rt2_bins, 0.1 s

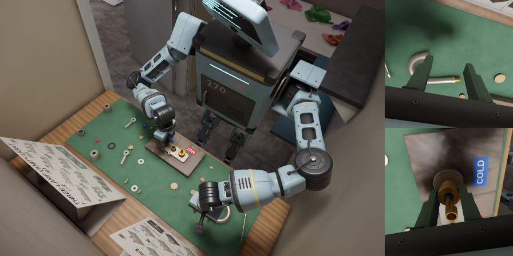R 325 -152 91, 0 0 -100, -99 -12 0, 31. L 521 186 143, 0 0 -100, 4 -100 0, 50. Base. Camera 785 244 1058, -51 -29 -81, -57 82 7

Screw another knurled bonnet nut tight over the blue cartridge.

0 128 128 128 128 128 128 148 128 128 128 128 128 128 140 128 128 128
